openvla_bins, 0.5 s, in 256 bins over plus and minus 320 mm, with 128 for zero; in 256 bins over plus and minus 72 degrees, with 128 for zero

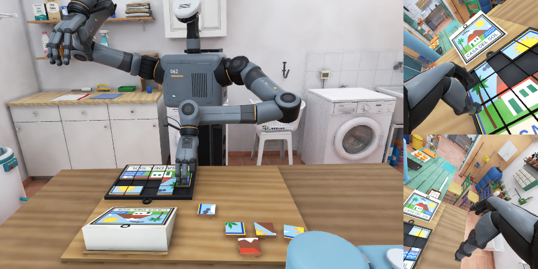R -379 -231 808, 3 94 34, -30 33 -90, 96, tips 17 -13 122, 29 106 123, 6 107 125, -18 107 121. L -64 140 920, 0 89 46, 5 -46 89, 55, tips 17 -11 124, 27 -82 125, 6 -82 124, -13 -42 57. Base. Camera 497, -3 -94 -34

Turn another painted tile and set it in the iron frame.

128 128 128 128 128 128 255 128 128 128 128 128 128 128 128 128 128 128 128 155 131 104 125 133 130 151 128 128 128 128 128 128 128 128 128 128 128 131 128 128 128
